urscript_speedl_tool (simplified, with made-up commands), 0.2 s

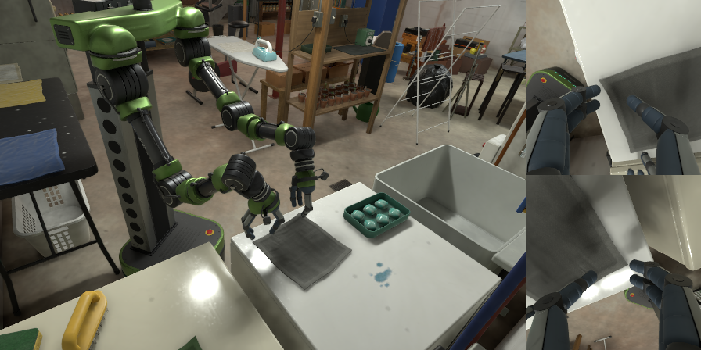R 30 689 680, 0 100 1, -98 0 -20, 45, tips 0 -32 145, 12 31 147, -12 30 146. L 158 690 796, 0 100 0, 30 0 -95, 37, tips 0 28 146, 12 -26 146, -12 -26 146. Camera 744, 3 58 82, 100 -5 0

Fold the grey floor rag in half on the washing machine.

right: speedl(in_tool([-0.003, 0.001, -0.005, 0.00, 0.00, 0.00]), a=5)
right: rq_move(163)
right: set_thumb([0.000, 0.000, 0.000])
right: set_index([0.000, 0.000, 0.000])
right: set_middle([0.000, 0.000, 0.000])
left: speedl(in_tool([0.000, 0.000, 0.000, 0.00, 0.00, 0.00]), a=5)
left: rq_move(180)
left: set_thumb([0.000, 0.000, 0.000])
left: set_index([0.000, 0.000, 0.000])
left: set_middle([0.000, 0.000, 0.000])
